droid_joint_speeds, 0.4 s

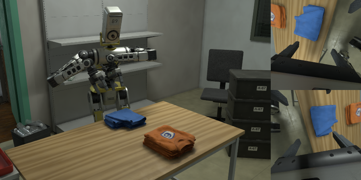R joints 42 55 -31 131 -108 90 -51, 402 -178 200, 37 34 -87, 86 24 46, 110. L joints 98 1 -92 110 72 -98 33, 367 -56 201, 45 7 -89, -86 -24 -46, 110. Torso joints 414. Base. Camera 2145 -672 778, -88 37 -30, 39 92 0

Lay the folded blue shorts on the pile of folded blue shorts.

done
